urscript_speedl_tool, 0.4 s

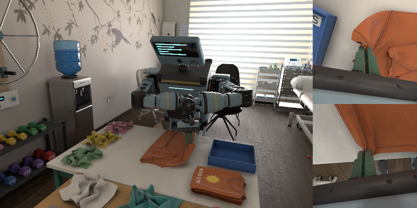R 249 575 1349, 21 98 -1, -91 20 36, 3. L 181 533 1078, 9 98 -15, -99 10 11, 4. Base. Camera 1420, 0 28 96, 100 -2 0

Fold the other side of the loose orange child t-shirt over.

speedl(in_tool([0.000, 0.054, -0.036, 0.29, 0.01, -0.01]), a=5) # right
rq_move(243) # right
speedl(in_tool([-0.025, 0.119, -0.065, 0.19, 0.15, 0.43]), a=5) # left
rq_move(240) # left
set_base([0.000, 0.000, 0.000])
